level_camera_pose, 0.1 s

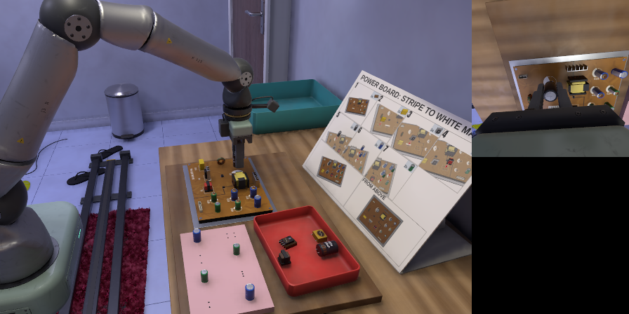R -1 490 851, 0 100 0, 21 0 -98, 24. Base. Camera 561, -1 49 87, 100 1 0
R500623463500600500521500402024 B500500500

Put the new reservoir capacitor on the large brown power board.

R500625463500600500521500402023
